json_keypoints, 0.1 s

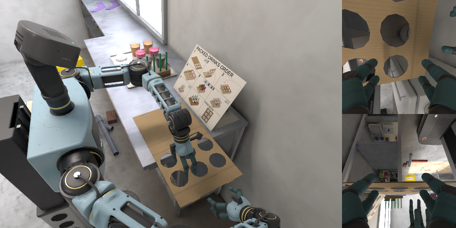R 496 -312 913, -6 73 -68, -100 -8 0, 83, tips 19 -50 131, 19 50 131, -19 50 131, -19 -50 131. L 408 -147 965, 2 -26 -96, 7 -96 26, 81, tips 19 50 132, 19 -48 132, -19 -48 132, -19 48 132. Base. Camera 177 -540 1698, 28 66 -70, 92 -38 1
{"right": {"points": [503.4, -399.8, 994.1, 547.5, -307.7, 912.7, 444.7, -316.1, 912.9], "thumb": [18.6, -49.7, 130.9], "index": [18.6, 49.7, 131.4], "middle": [-18.6, 49.7, 131.4], "ring": [-18.6, -49.7, 131.4]}, "left": {"points": [405.3, -115.5, 1080.6, 411.3, -195.6, 978.1, 403.8, -98.4, 951.5], "thumb": [18.6, 49.5, 131.9], "index": [18.6, -47.7, 132.2], "middle": [-18.6, -47.7, 132.2], "ring": [-18.6, 47.8, 132.2]}, "base": [0.0, 0.0, 0.000]}

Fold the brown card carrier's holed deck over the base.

{"right": {"points": [502.9, -397.6, 968.3, 547.3, -304.7, 887.9, 444.3, -313.1, 887.7], "thumb": [18.6, -49.6, 131.8], "index": [18.6, 50.1, 131.4], "middle": [-18.6, 50.1, 131.4], "ring": [-18.6, -50.0, 131.4]}, "left": {"points": [430.2, -117.5, 1078.1, 437.4, -198.6, 985.9, 433.4, -151.8, 960.0], "thumb": [18.6, 23.5, 129.9], "index": [18.6, -9.7, 126.1], "middle": [-18.6, -9.7, 126.2], "ring": [-18.6, 9.9, 127.2]}}
